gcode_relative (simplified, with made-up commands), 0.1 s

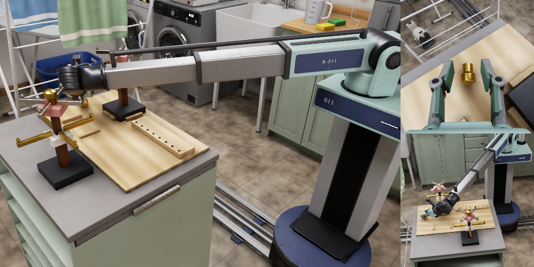R 722 -709 70, -44 -69 -58, -84 54 0, 42. Base. Camera 1222 390 635, -60 -60 -53, -72 69 4

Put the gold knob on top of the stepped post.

G91 G1 X0.0 Y0.1 Z-9.9
